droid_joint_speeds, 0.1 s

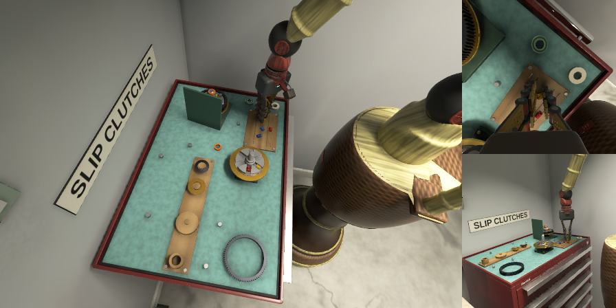R joints 0 6 34 110 0 29 40, 475 -2 28, 0 0 -100, -66 -75 0, 11. Torso joints 310. Camera 452 542 609, 11 -51 -85, -94 -33 8

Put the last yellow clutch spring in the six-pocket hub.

[0.00, -0.02, -0.01, 0.01, 0.00, 0.01, 0.00, 0.94, 0.000]
